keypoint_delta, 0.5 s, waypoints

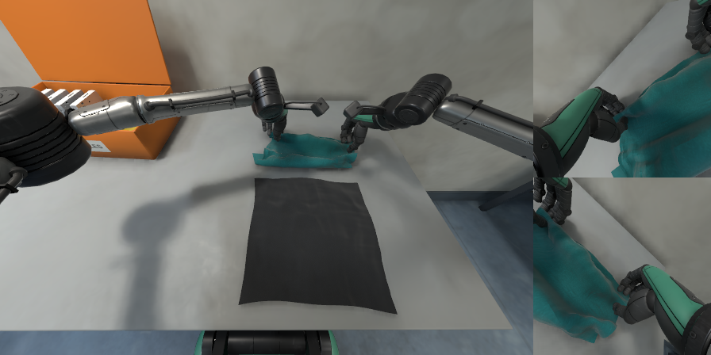R 236 355 385, 0 100 1, -8 0 100, 23, tips 16 30 123, 21 67 125, 4 68 125, -13 68 122, -28 70 109. L 33 356 413, -1 100 2, -20 2 -98, 2, tips 17 -46 119, 21 -62 123, 4 -64 123, -13 -65 122, -28 -67 110. Base. Head 0 38. Camera 369, 0 80 60, 100 0 0

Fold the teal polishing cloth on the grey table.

R501505500501500491500501505t500498500i500500500m500501500r500499500l500499500 L500505501496501486501501511t499512505i500497502m500499501r500504500l500504500 B500500500 E501500
